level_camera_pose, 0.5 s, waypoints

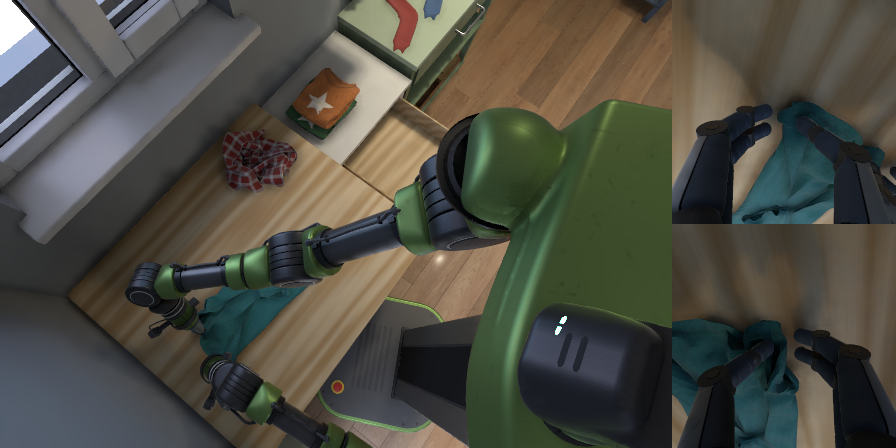R -347 1134 76, -7 100 -1, -69 -4 72, 22, tips 0 -20 145, 12 19 146, -12 19 146. L -234 1129 -52, 0 100 0, -93 0 37, 26, tips 0 22 146, 12 -21 147, -12 -21 147. Base. Camera 1918, 3 96 28, 100 -3 0
R413783269493600499431496572022t500500500i500500500m500500500 L441782237500600500407500537026t500500500i500500500m500500500 B500500500

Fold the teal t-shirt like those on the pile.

R413785269493600499431496572020t500502500i500498500m500498500 L441783237500600500407500537023t500497500i500503500m500503500
